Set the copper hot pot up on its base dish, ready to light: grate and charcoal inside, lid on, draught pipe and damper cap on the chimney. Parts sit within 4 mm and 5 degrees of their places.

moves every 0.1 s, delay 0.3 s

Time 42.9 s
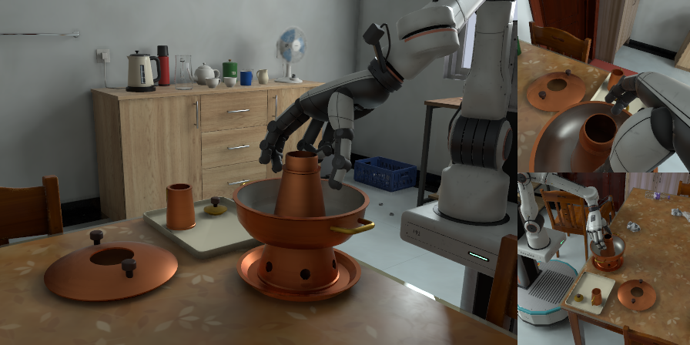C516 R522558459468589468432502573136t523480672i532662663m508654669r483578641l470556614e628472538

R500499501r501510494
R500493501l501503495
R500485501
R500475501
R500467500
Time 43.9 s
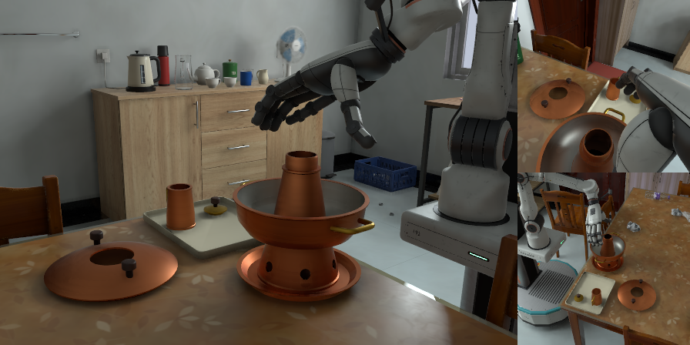C516 R521543459468589468432502573136t521448649i530685647m506685648r482686643l457676620e629472539

R456517500501502499500t500501501i500498501m500499500r500497504
R453520501t500506504i500495502m500498500
R453521501501502500500t500500499i500499501m500499500
R454521500501502500500t500505503i500497503m500498502
R454522500501502501500t500508505i500495503m500497502
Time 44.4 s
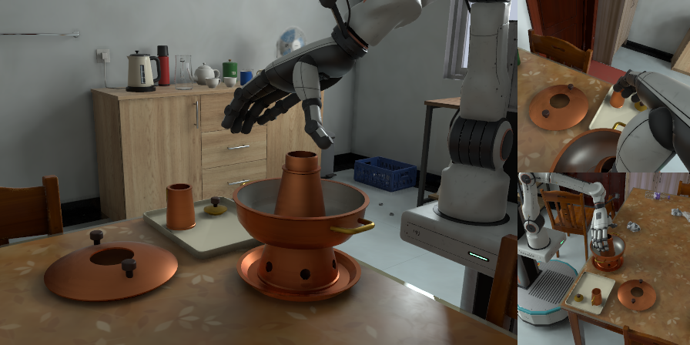C516 R505547459471591471433503575136t521454654i530678655m506679655r482679650l458673623e620473530

R454523500501502501500t501500500i501500500m500501500
R454523500501502500500t500497498i500502499m500500501
R454524500500502500500
R455524500500502501500
R456524500501502501500
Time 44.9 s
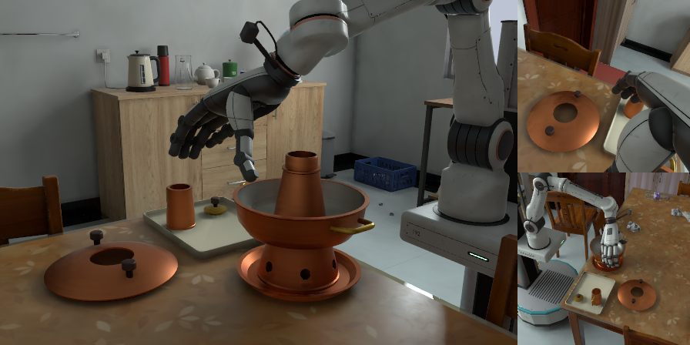C516 R477561458472593474436502577136t521460657i530674657m506677656r482678652l458673623e597483515

R456525501501502500500
R458525500501502500500
R461524500501502501500
R469521500
R476517501500501501500
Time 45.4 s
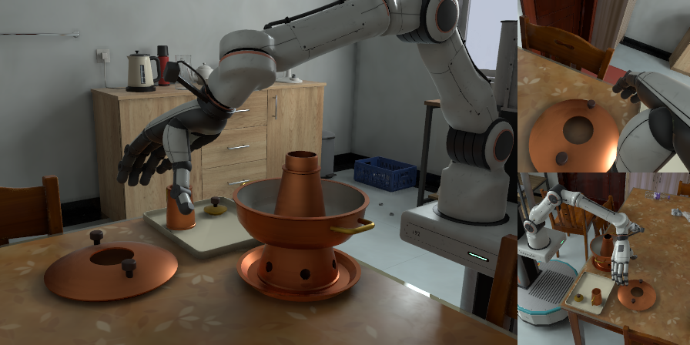C516 R454574458474594477438503579136t521456655i530676656m506677657r482678652l458673623e580495507

R485512500
R493508499
R498503500
hold
hold
